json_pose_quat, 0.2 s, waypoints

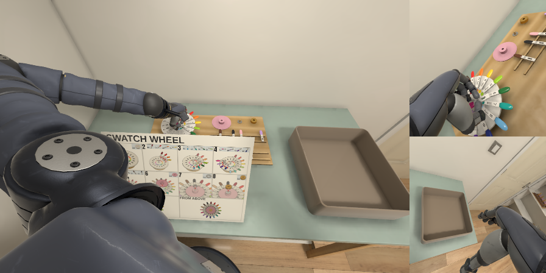R 475 -183 417, 0 0 -100, 100 0 0, 96, tips 15 -12 123, 21 106 124, 4 106 125, -13 107 122, -28 104 102. L 410 466 89, 3 0 -100, -95 -30 -3, 0, tips 17 -35 106, 19 -55 108, 7 -44 70, -10 -41 62, -21 -39 57. Base. Head 43 51. Camera 106 51 645, 46 42 -78, 68 -74 0
{"right": {"position": [0.475, -0.183, 0.417], "rotation": [0.000, -0.708, -0.707, 0.000], "gripper": 0.096, "thumb": [0.015, -0.012, 0.123], "index": [0.021, 0.106, 0.124], "middle": [0.004, 0.106, 0.125], "ring": [-0.013, 0.107, 0.122], "little": [-0.028, 0.104, 0.102]}, "left": {"position": [0.410, 0.466, 0.089], "rotation": [0.009, -0.807, 0.591, -0.010], "gripper": 0.000, "thumb": [0.017, -0.035, 0.106], "index": [0.019, -0.055, 0.108], "middle": [0.007, -0.044, 0.070], "ring": [-0.010, -0.041, 0.062], "little": [-0.021, -0.039, 0.057]}, "base": [0.000, 0.000, 0.000], "head": [0.742, 0.897]}

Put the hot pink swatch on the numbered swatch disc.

{"left": {"position": [0.389, 0.513, 0.086], "rotation": [0.010, -0.885, 0.465, -0.006], "thumb": [0.018, -0.036, 0.106], "index": [0.019, -0.054, 0.107]}, "head": [0.740, 0.896]}
